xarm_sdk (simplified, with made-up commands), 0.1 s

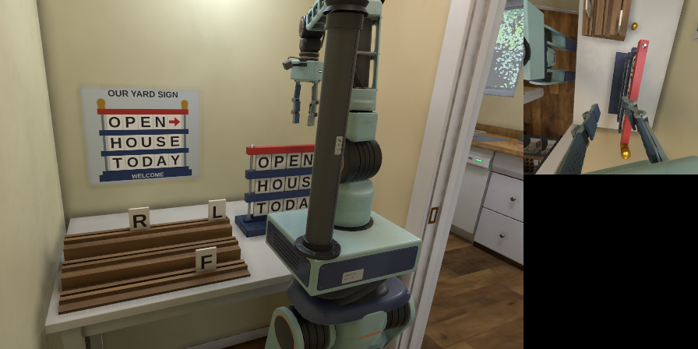R 413 -96 423, 0 -1 -100, 92 39 0, 50. Base. Camera -571 482 572, 87 -39 -30, -39 -92 6
arm.set_servo_cartesian([412.8, -96.1, 423.2, -179.8, 0.3, 113.1])
arm.set_gripper_position(309)
base.move(0.0, 0.0, 0.0)

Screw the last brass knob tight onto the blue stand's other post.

arm.set_servo_cartesian([400.7, -65.8, 420.7, -179.6, -0.1, 134.9])
base.move(-0.1, 0.2, 0.0)
